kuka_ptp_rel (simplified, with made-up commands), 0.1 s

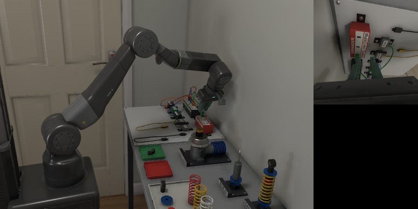R joints -10 52 48 28 79 -92, 700 158 938, -5 46 -88, -99 -12 0, 21. Torso joints 401. Base. Camera 67 -1015 1503, 30 87 -39, 95 -32 2

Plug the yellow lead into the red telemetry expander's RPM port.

PTP_REL {A1 -1.62, A2 -1.46, A3 2.10, A4 -4.70, A5 -0.11, A6 -2.18}
